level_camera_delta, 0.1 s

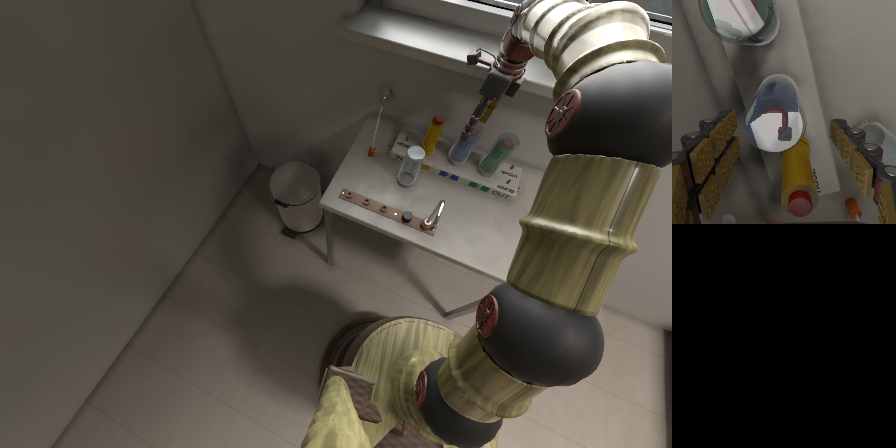R 389 596 591, 1 100 0, -62 1 -79, 82. Base. Camera 1504, 0 90 43, 100 0 0

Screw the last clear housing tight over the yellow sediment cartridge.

R469485488500461500500 B500500500
